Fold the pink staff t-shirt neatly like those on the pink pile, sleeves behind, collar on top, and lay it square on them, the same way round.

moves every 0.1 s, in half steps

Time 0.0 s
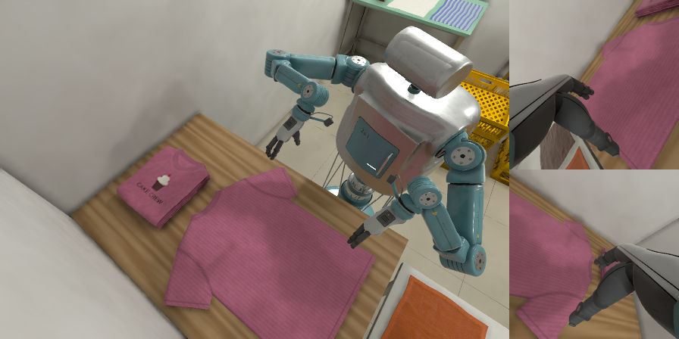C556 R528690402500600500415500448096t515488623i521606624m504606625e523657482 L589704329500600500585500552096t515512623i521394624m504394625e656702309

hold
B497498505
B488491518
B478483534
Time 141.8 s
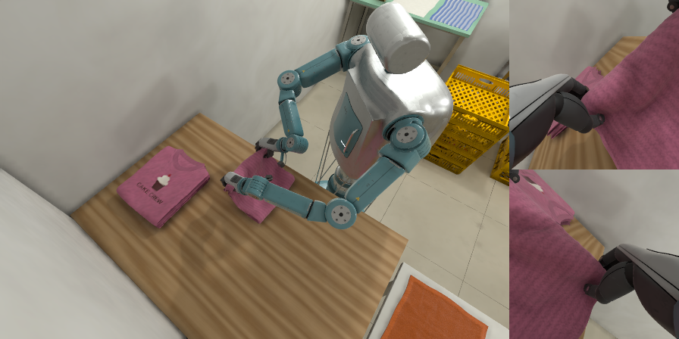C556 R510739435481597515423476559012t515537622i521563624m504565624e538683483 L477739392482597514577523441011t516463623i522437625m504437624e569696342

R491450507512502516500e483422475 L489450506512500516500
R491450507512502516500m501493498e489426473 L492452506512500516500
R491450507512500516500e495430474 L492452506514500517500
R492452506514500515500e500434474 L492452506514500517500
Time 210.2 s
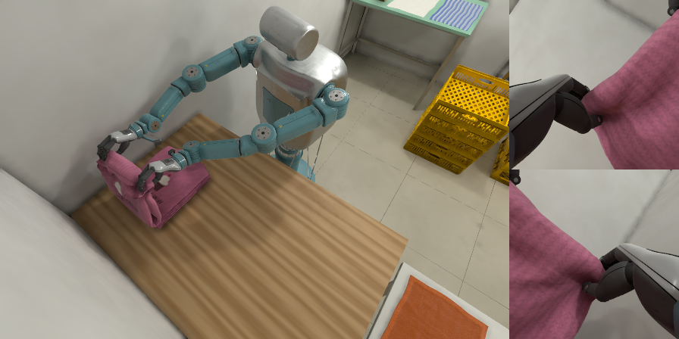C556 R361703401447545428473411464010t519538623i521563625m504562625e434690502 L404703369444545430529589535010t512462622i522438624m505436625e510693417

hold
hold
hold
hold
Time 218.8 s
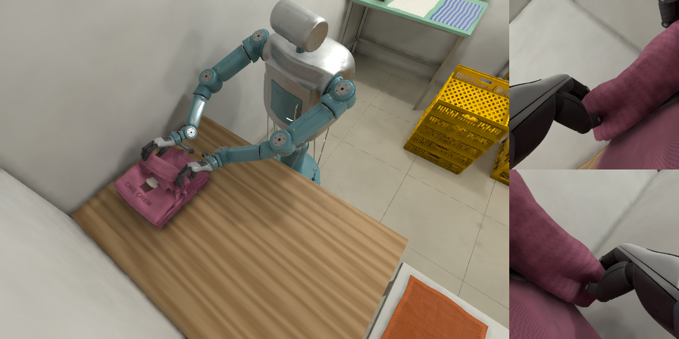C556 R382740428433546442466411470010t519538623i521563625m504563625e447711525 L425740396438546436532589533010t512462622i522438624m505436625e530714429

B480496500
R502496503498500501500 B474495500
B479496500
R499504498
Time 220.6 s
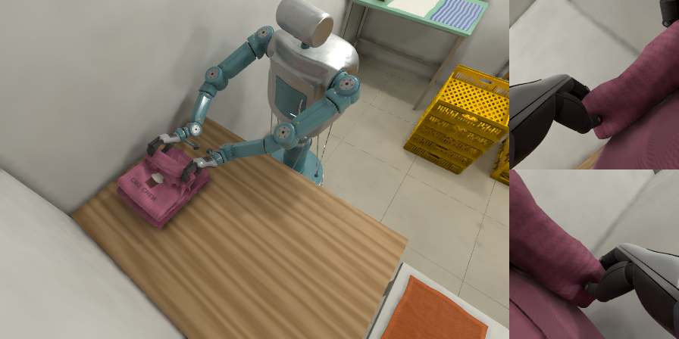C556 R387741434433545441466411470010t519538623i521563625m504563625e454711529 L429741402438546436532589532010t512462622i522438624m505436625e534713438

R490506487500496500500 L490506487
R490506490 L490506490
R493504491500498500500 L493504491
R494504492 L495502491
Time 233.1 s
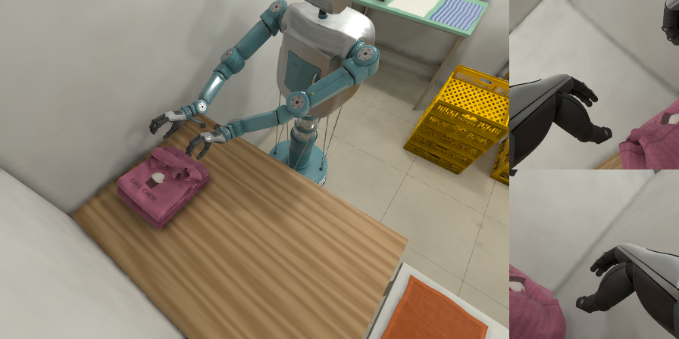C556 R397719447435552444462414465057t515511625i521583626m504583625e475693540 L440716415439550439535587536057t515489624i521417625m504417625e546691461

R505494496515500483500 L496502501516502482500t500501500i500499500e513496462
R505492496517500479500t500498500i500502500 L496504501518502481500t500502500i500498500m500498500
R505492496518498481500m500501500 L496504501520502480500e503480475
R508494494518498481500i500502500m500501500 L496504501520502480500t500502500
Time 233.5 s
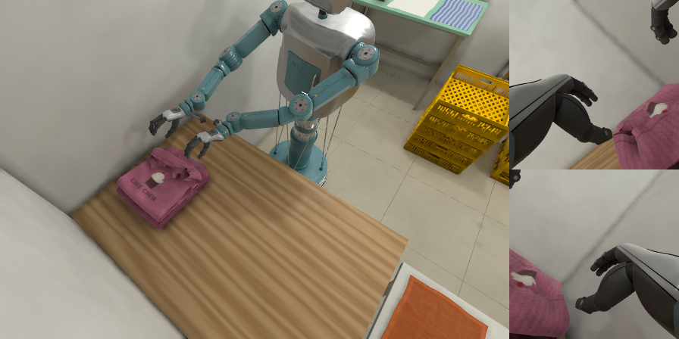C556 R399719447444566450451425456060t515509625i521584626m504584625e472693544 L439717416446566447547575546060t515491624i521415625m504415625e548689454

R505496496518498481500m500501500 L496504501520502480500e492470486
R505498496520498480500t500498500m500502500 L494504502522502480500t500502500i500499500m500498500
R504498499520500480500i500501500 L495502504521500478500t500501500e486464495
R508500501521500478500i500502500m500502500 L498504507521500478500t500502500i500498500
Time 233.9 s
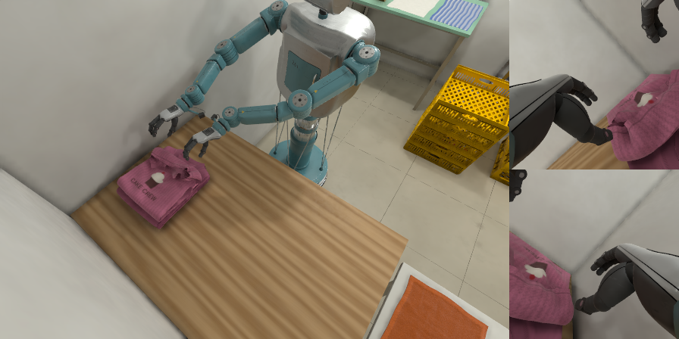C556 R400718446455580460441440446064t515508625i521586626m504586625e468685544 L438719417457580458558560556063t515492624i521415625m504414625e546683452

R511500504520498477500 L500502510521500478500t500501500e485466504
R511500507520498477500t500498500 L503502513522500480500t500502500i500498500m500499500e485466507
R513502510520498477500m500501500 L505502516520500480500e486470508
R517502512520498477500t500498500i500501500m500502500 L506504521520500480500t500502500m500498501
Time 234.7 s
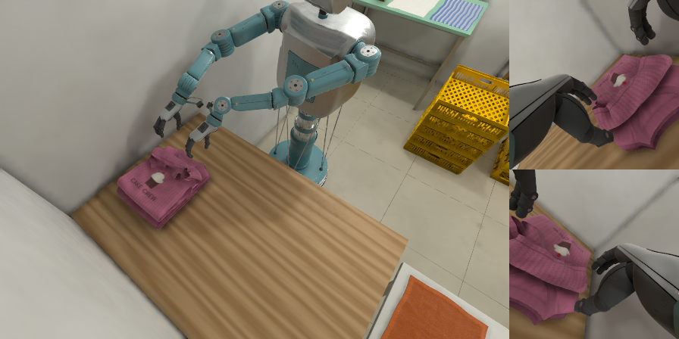C556 R408720453483597485430477432069t515505625i521589626m504589625e465672542 L442721426484597485570522568069t515495624i521412626m504411626e540671459

R514504512512500486500 L508500517513500487500
R509502508508500491500 L506500511508498491500
R505500503503500495500 L502500509
L501500502502500499500
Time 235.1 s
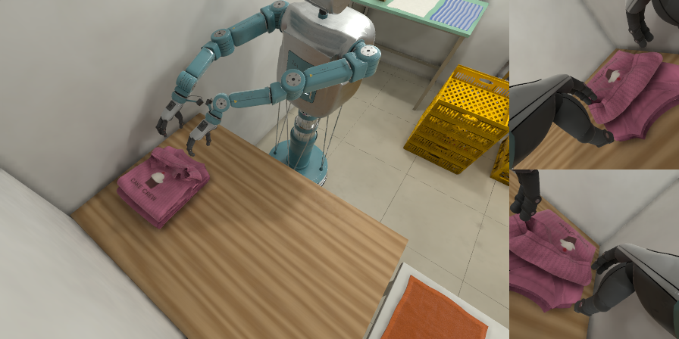C556 R410721454489599490429485432070t515505625i521589626m504589625e465671541 L443721429489599490571515569070t515495624i521411626m504411626e537668464

hold
hold
R498500501
hold
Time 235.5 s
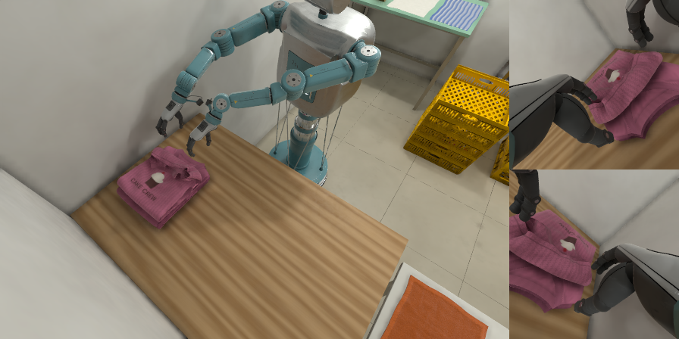C556 R410721454489599489429485432070t515505625i521589626m504589625e465670541 L443721429489599490571515569070t515495624i521411626m504411626e537668464

L500500500
R497500500
hold
hold
R500500500
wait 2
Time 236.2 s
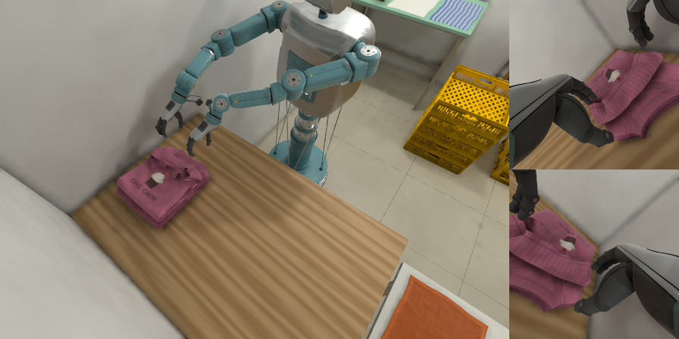C556 R409721454489599489429485432070t515505625i521589626m504589625e465671541 L443721429489599490571515569070t515495624i521411626m504411626e537668464

B503501500
B513503500
L499502498 B526505500
B538508499
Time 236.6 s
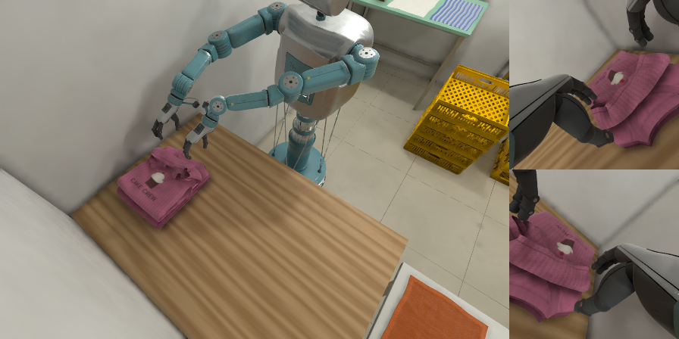C556 R405721448489599489429485432070t515505625i521589626m504589625e462671536 L438721423489599490571515569070t515495624i521411626m504411626e534668459

B547510499
B554511499
B558512500
B559512499
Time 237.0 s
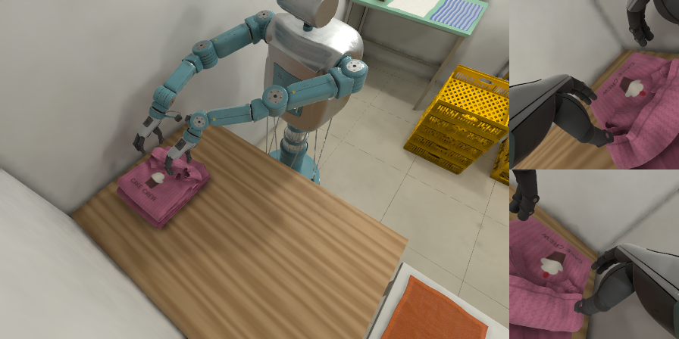C556 R389721429489599489428485432070t515505625i521589626m504589625e447671517 L423721403489599490571515569070t515495624i521411626m504411626e519668441

B556512499
B550511499
B541509500
B530506500
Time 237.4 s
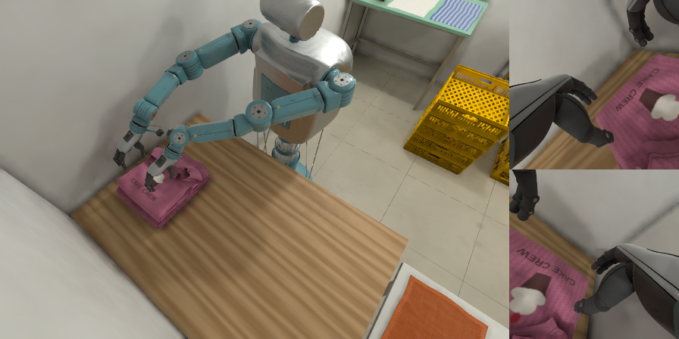C556 R376721411489599490428485432070t515505625i521589626m504589625e433671499 L409721386489599490571515569070t515495624i521411626m504411626e505668422

B518504500
hold
hold
hold
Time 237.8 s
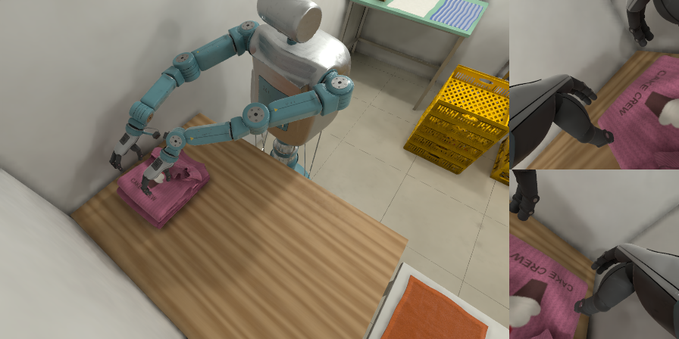C556 R374721410489599489428485432070t515505625i521589626m504589625e430670495 L408721384489599490571515569070t515495624i521411626m504411626e502668418

hold
hold
hold
hold
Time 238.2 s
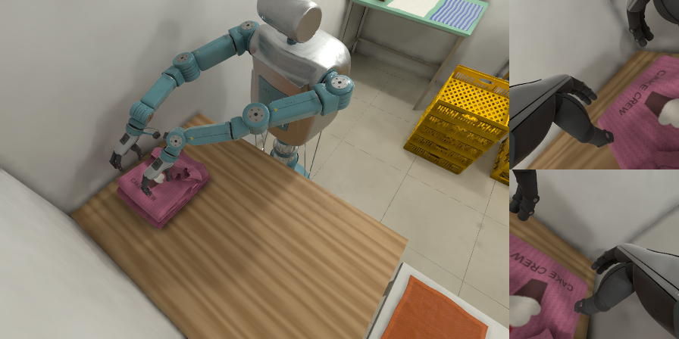C556 R374721410489599490428485432070t515505625i521589626m504589625e430671496 L408721384489599490571515569070t515495624i521411626m504411626e502668419

R507500505502500499500t500499500i500501500m500501500 L504498505502502499500t500501500i500499500m500499500
R513500507505500496500t500497500i500503500m500503500 L507500509503504495500t500503500i500497500m500498500
R520502512508498494500 L514502515505506493500m500497500
R525502516508498491500t500497500i500503500m500503500 L517502522508506491500i500498500e513500465
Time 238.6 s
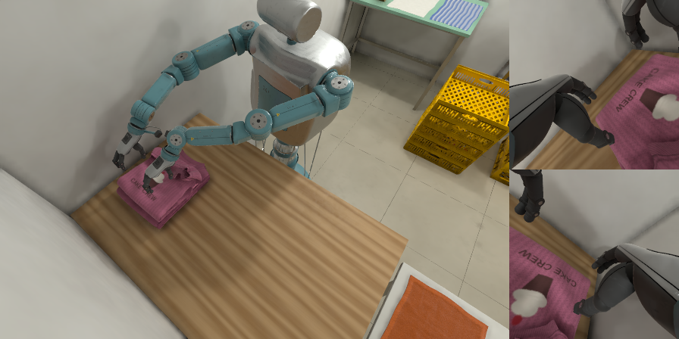C556 R378721412492599493428490431075t515502625i521592626m504592625e429670497 L410721386492599493574511567074t515498624i521409626m504408626e504670413

R530504519510498490500t500496500i500503500m500503500 L520504525509508488500t500504500i500496500m500496500e512492470
R533504520511498489500i500503500m500503500 L521504527509510485500t500503500i500497500m500498500e508490478
R532508521513498487500t500495500i500504500m500504500 L521506527512512486500t500505500i500495500m500495500e506496485
R530510519513498487500 L520508525512510486500t500503500i500497500m500497500e504496492
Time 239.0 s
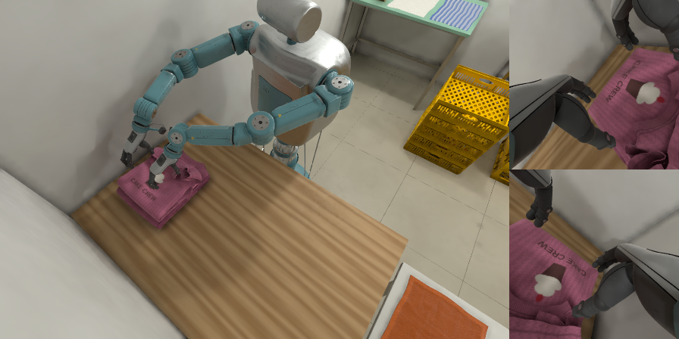C556 R385722416501600501429501430085t515497625i521596626m504596625e428670500 L415722392502600500579498561084t515503624i522403626m504404626e506669408

R529512518513498487500t500495500i500505500m500505500 L518510524512510486500t500505500i500495500m500495500e499496498
R526514517513498487500 L517512522509510485500t500503500i500498500
R522516516513496487500t500496499i500504499m500505500 L515512519510510487500t501505500i500496500m500495500
R520518515513496487500i500503499m500504500 L513516520512512486500t501503500
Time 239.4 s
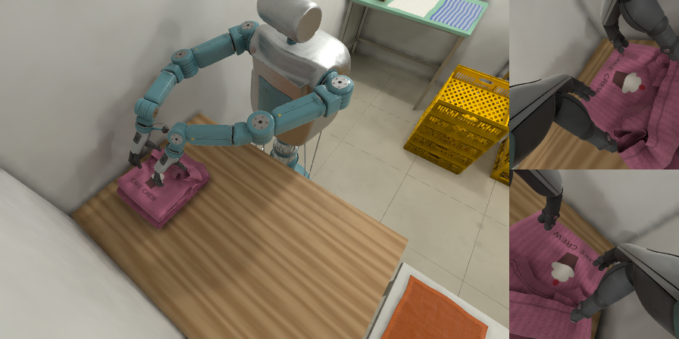C556 R390726420509599511431514429095t515492624i521601625m504602625e428670501 L419725397512599507583486555095t515508624i522398625m504399626e506669408

R515520513513498487500t500496499i500504499m500505500 L512516519512512486500t500504499i500495499m500495500
R513520513511498489500t500498500i500502500m500502500 L511518517509510485500i499498499
R511524511508498491500t501497500i500502500m500503500 L511522514507506489500t500503499i499498499m500497499
R510530513 L511528514i500498499
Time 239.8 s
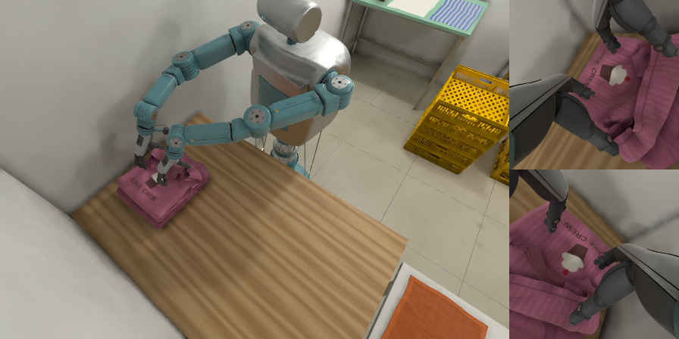C556 R393730423517597518434524429096t515488623i521605625m504606626e429671499 L421729401521597512584476548096t515512623i521398625m504394625e503668415

R507536509502500499500t500499500 L509534511502502499500
R505538506 L506534508
R504532505 L505528506
R502524503 L504522505
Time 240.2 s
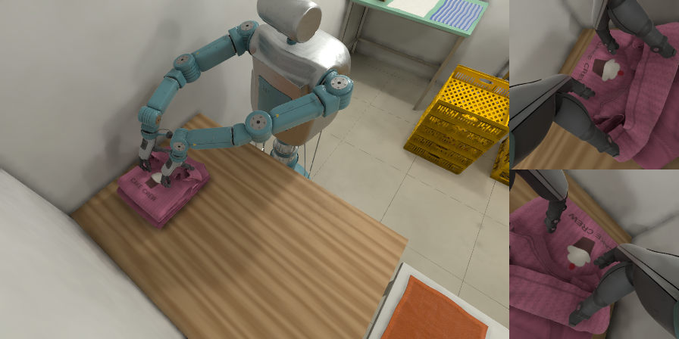C556 R395738424517597518434525429096t515488623i521604625m504607625e429675500 L423736402522597512584475548096t515512623i521398626m504394625e505673413

R501512502
hold
L500500500
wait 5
R503498500
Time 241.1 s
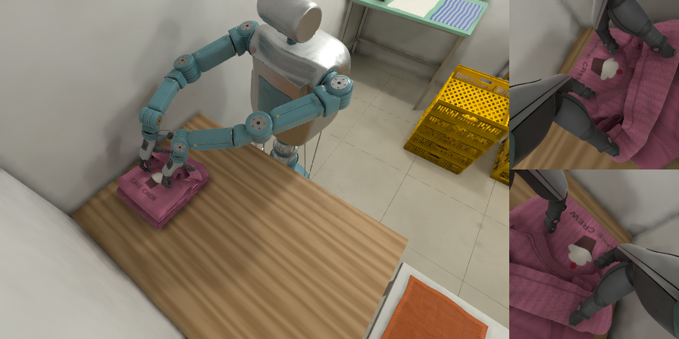C556 R395738424517597518434525429096t515488623i521604625m504607625e429676500 L423737402522597512584475548096t515512623i521398626m504394625e505673413

hold
R500500500
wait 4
B499500500
B497499500
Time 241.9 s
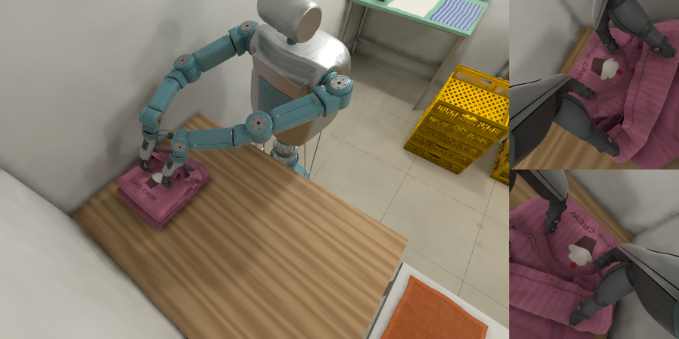C556 R395738424517597518434525429096t515488623i521604625m504607625e429676500 L423737402522597512584475548096t515512623i521398626m504394625e505673413

B495499500
B493499500
B491498500
B491498500
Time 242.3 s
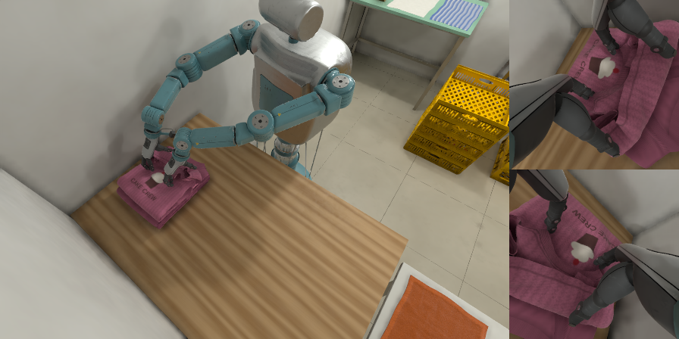C556 R397738427517597518434525429096t515488623i521604625m504607625e431676503 L425737405521597512584475548096t515512623i521398626m504394625e507673415

B493498500
B495499500
hold
B499500500
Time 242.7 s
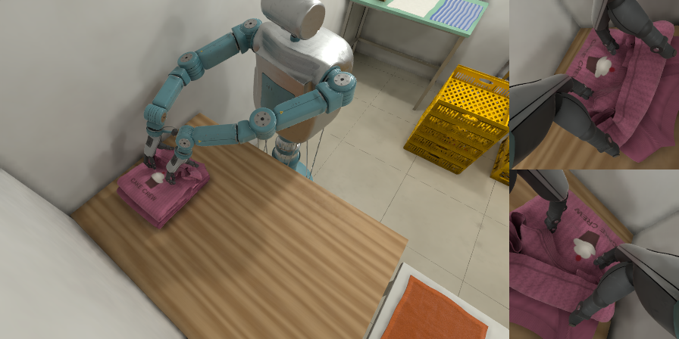C556 R398738429517597518434524429096t515488623i521604625m504607625e433676505 L426736407521597512584475548096t515512623i521398626m504394625e509673417

hold
hold
B499500500
B498500500
hold
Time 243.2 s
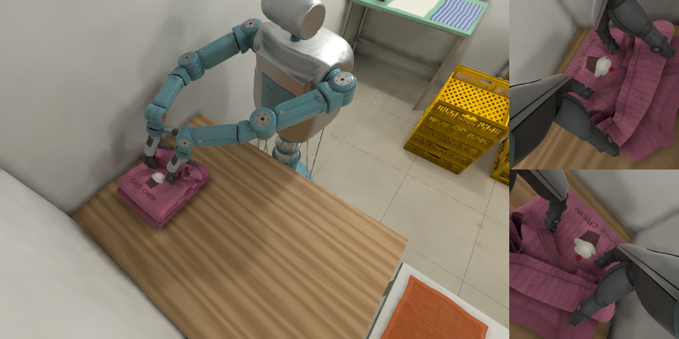C556 R399738429517597518434525429096t515488623i521604625m504607625e433676505 L427737407522597512584475548096t515512623i521398626m504394625e509673418

B498499500
B497499500
B497499500
B497499500
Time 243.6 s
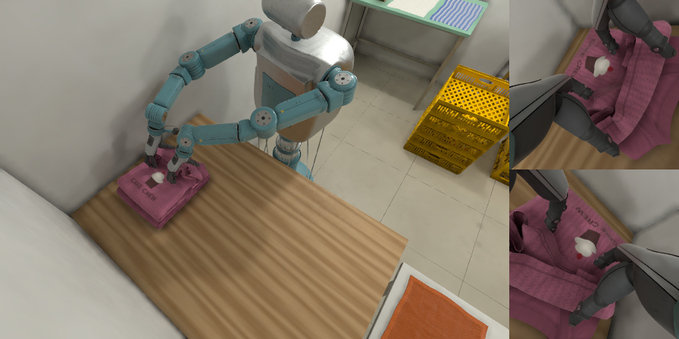C556 R399738430517597518434525429096t515488623i521604625m504607625e434676506 L427736408521597512584475548096t515512623i521398626m504394625e510673419

B497500500
B497500500
B496499500
B496499500
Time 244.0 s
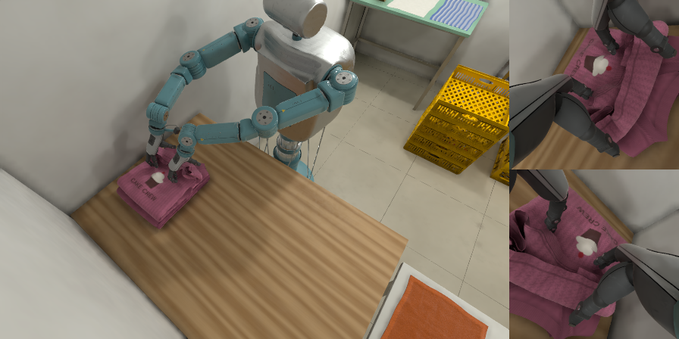C556 R400738431517597518434525429096t515488623i521604625m504607625e435676507 L428737409521597512584475548096t515512623i521398626m504394625e511673420

B496499500
B495499500
B495499500
B495499500
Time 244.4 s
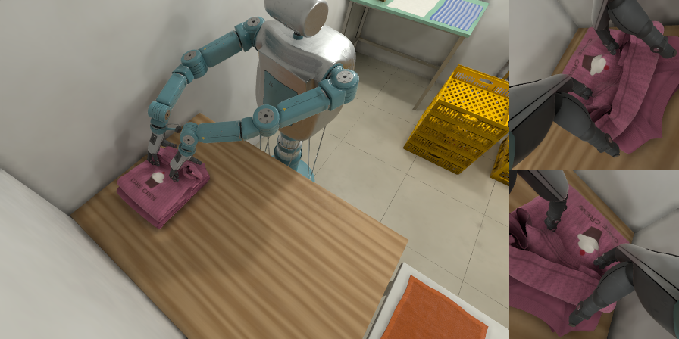C556 R402738433517597518434525429096t515488623i521604625m504607625e436676509 L430736411521597512584475548096t515512623i521398626m504394625e512673421

B495499500
B495499500
B495499500
B495499500
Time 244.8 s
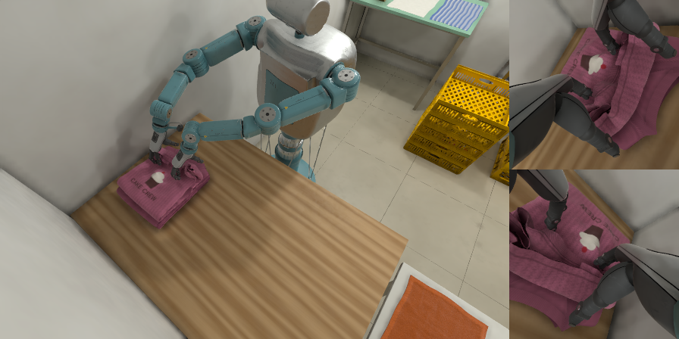C556 R403738435517597518434525429096t515488623i521604625m504607625e437676510 L431736413521597512584475548096t515512623i521398626m504394625e513673423

B495499500
B495499500
B495499500
B495499500
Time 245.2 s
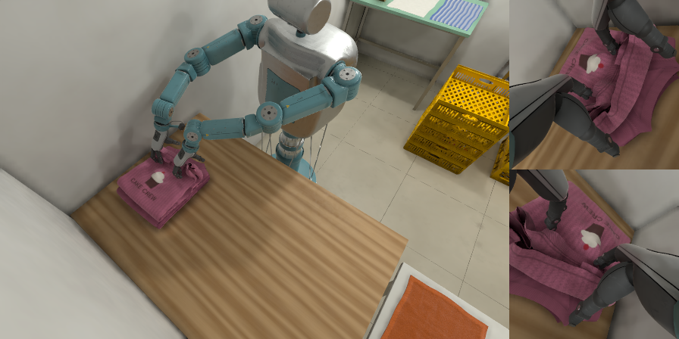C556 R404738437517597518434525429096t515488623i521604625m504607625e439676512 L432736415521597512584475548096t515512623i521398626m504394625e515673425

B495499500
B495499500
B495499500
B495499500
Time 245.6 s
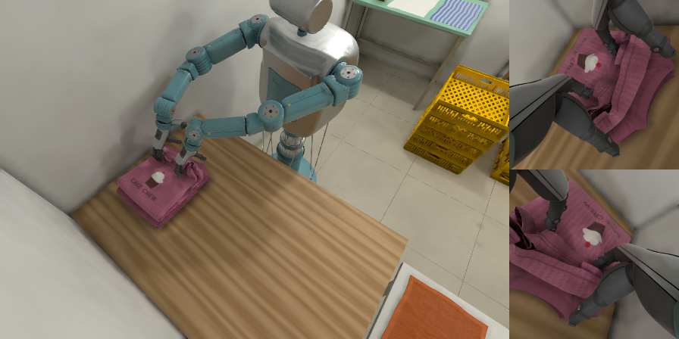C556 R406738438517597518434525429096t515488623i521604625m504607625e440676514 L434736416521597512584475548096t515512623i521398626m504394625e516673427

B495499500
B496499500
B496499500
B496499500
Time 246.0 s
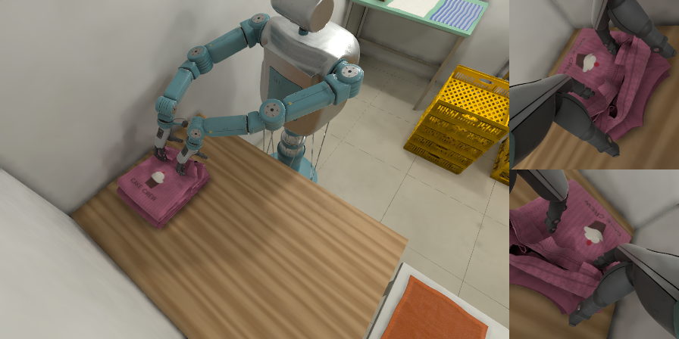C556 R407738440517597518434525429096t515488623i521604625m504607625e441676516 L435737418521597512584475548096t515512623i521398626m504394625e517673429

B496499500
B496499500
B497499500
B497500500
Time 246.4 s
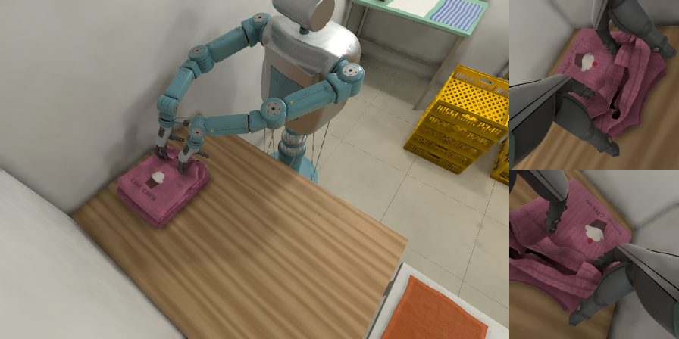C556 R408738441517597518434524429096t515488623i521604625m504607625e442676517 L436736420521597512584475548096t515512623i521398626m504394625e518673430

B497500500
B497499500
hold
B499500500
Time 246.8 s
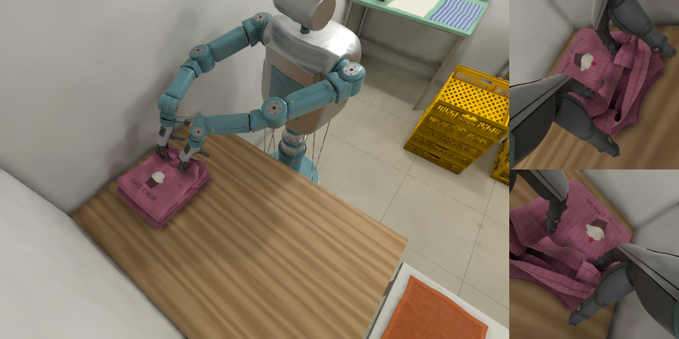C556 R409738442517597518434524429096t515488623i521604625m504607625e443676518 L437736420521597512584475548096t515512623i521398626m504394625e519673431

B499500500
B499500500
B499500500
hold
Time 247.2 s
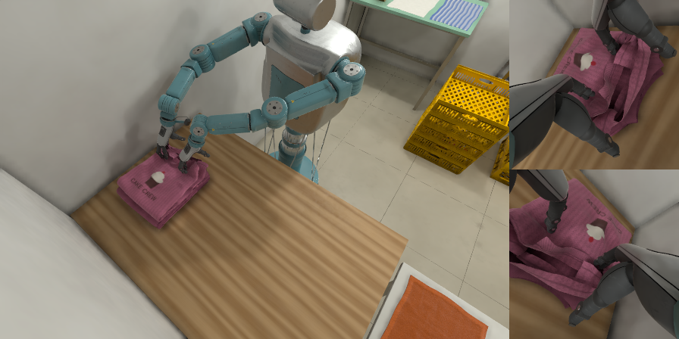C556 R409738443517597518434525429096t515488623i521604625m504607625e443676518 L437736421521597512584475548096t515512623i521398626m504394625e519673431

B499500500
B497499500
B497499500
hold
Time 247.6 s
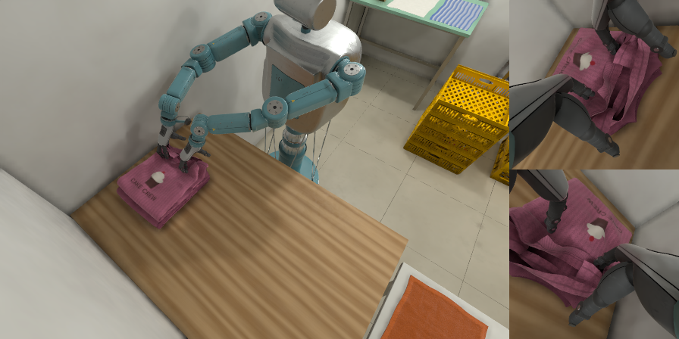C556 R410738443517597518434525429096t515488623i521604625m504607625e444676519 L438736422521597512584475548096t515512623i521398626m504394625e520673432

hold
hold
hold
hold
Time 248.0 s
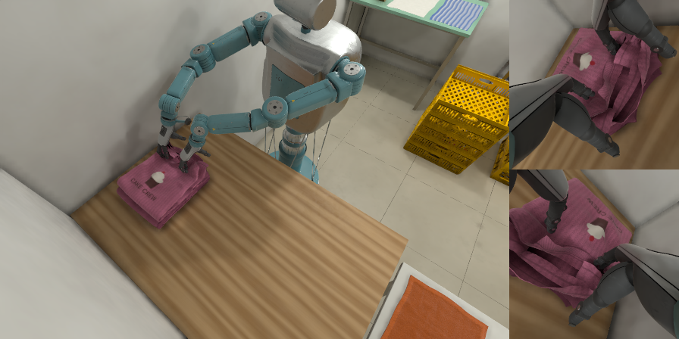C556 R409738443517597518434525429096t515488623i521604625m504607625e444676519 L437737421521597512584475548096t515512623i521398626m504394625e520673432

hold
hold
hold
hold
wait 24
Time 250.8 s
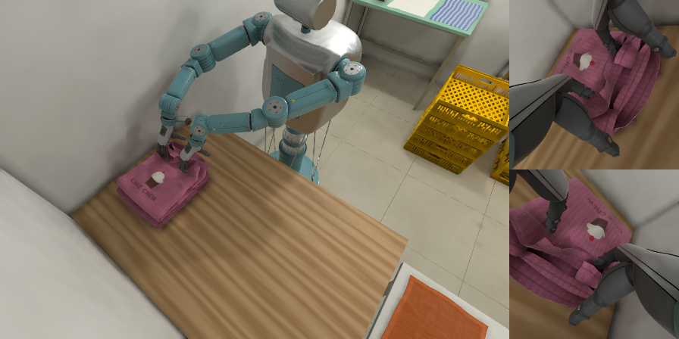C556 R410738443517597518434525429096t515488623i521604625m504607625e444676519 L437736421521597512584475548096t515512623i521398626m504394625e520673432

B496499500
B484496500
B469492500
B459489500
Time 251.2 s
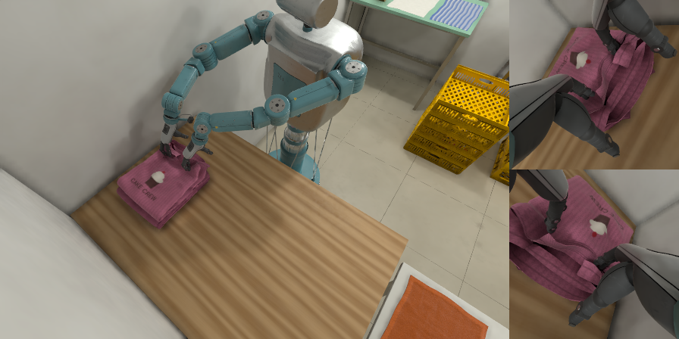C556 R413739448517597518434525429096t515488623i521604625m504607625e448676525 L441737426522597513584475548096t515512623i521398626m504394625e524673438

B458489500
B467491500
B483496500
hold
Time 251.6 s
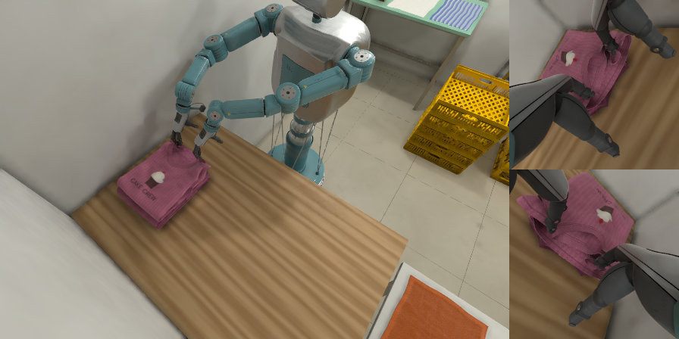C556 R422738462516597518434524429096t515488623i521604625m504607625e457676537 L450736440521597512584476548096t515512623i521398626m504394625e532673450

hold
hold
hold
hold
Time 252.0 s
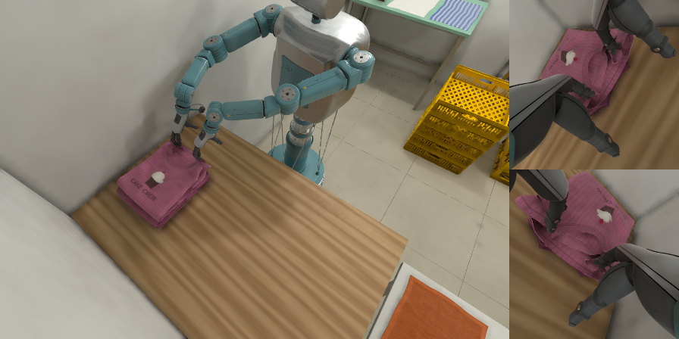C556 R422738461517597518434525429096t515488623i521604625m504607625e456676536 L450736439521597512584475548096t515512623i521398626m504394625e532673449

hold
hold
hold
hold
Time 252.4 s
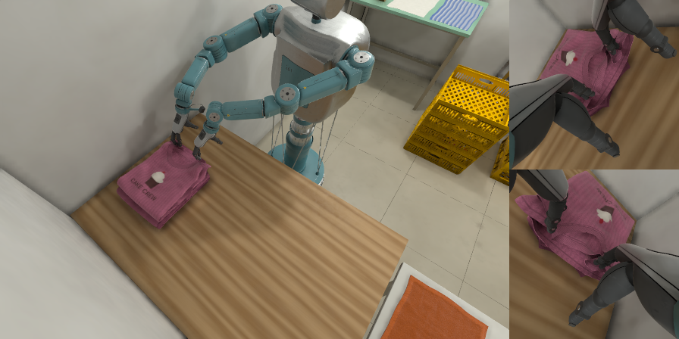C556 R422738461517597518434525429096t515488623i521604625m504607625e456676537 L450736439521597512584475548096t515512623i521398626m504394625e532673449

hold
hold
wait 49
R500492500 L500492500
R500482500498500501500 L503486500498500501500
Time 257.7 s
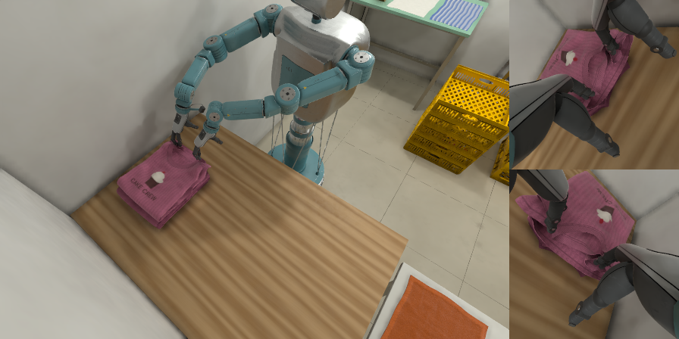C556 R422738461517597518434525429096t515488623i521604625m504607625e456676537 L450736439522597512584475548096t515512623i521398626m504394625e532673449

R498472501 L506478501498500504500e515492461
R497466502497500502500 L507472499498500504500e516488459
R494466499494500505500 L506464498497498505500e518486461
R490470497492500506500 L506460495495494509500
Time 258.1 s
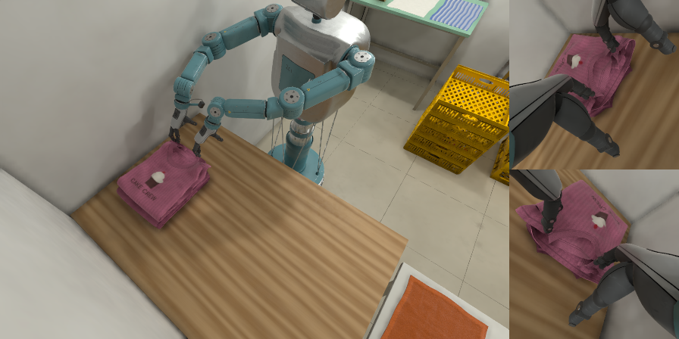C556 R421731461514598515433521429096t515488623i521604625m504607625e454673540 L451730439518598510585479548096t515512623i521398626m504394625e536671441

R484474490490500510500 L505460491493492511500
R475476481489500511500 L505460486491490512500
R470482475489500509500 L502464486491492512500
R469488473489500509500 L499470483493492511500
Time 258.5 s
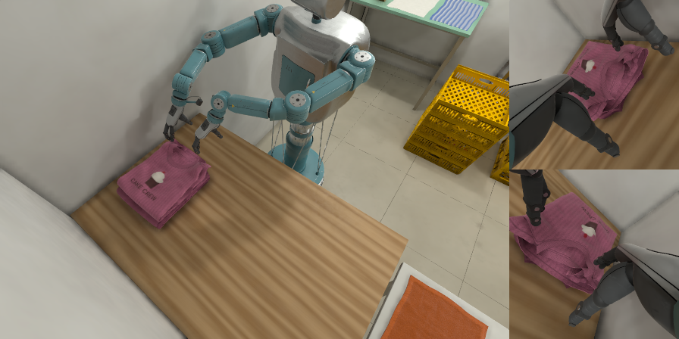C556 R416726457508599508432511428096t515488623i521604625m504607625e454672539 L451722436509599505583489555096t515512623i521398626m504394625e540669433

R474496477493500508500 L499478486495494509500
R482498484495500507500 L500484490498496507500
R491500492 L501492494
R498500497
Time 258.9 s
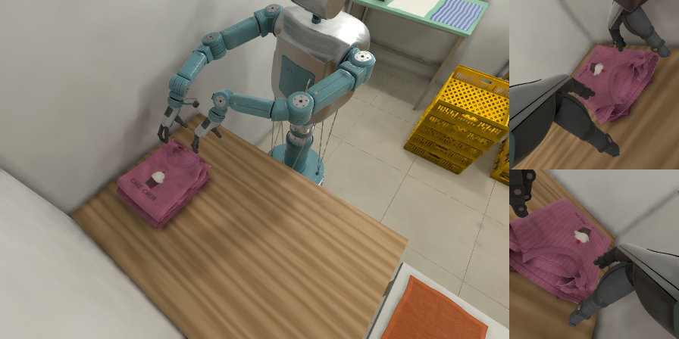C556 R412726453503600504432505427096t515488623i521604625m504607625e455672536 L451718434504600503582495558096t515512623i521398626m504394625e541668431

hold
hold
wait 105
Lt501499500i500495498
Lt520487503i501488495m500496500
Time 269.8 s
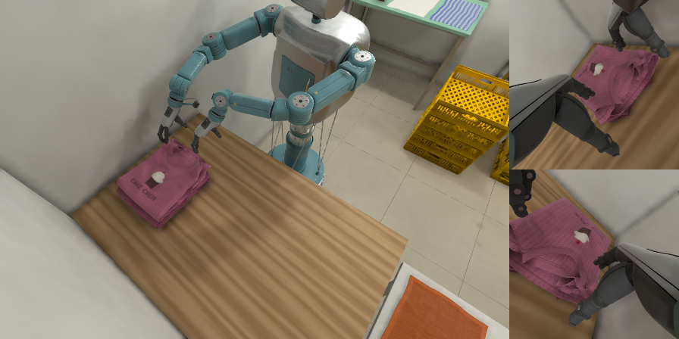C556 R412726453503600504432505427096t515488623i521604625m504607625e455672536 L451718434504600503582495558096t517511623i521398625m504394625e541668431

Lt550458495i502477489m500484497
Lt557429477i505466478m501471491
Lt532413458i505470478m501464482
Lt493424456m501475485
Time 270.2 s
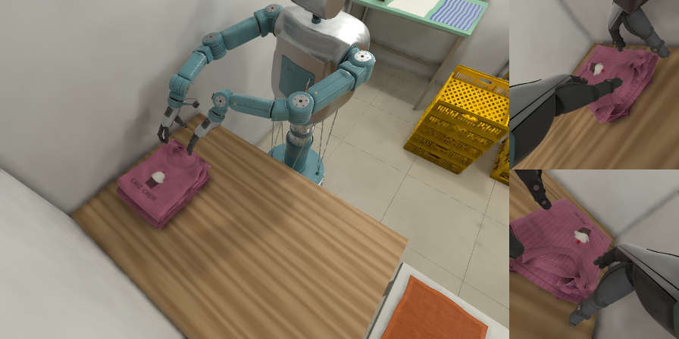C556 R412726453503600504432505427096t515488623i521604625m504607625e455672536 L451718434504600503582495558052t580428593i526364606m504358612e541668431

Lt477454473m500487490
Li500496495m500493493
Lt491494497i500499498m500495495
Rt501500500i500503499 Lt496498499
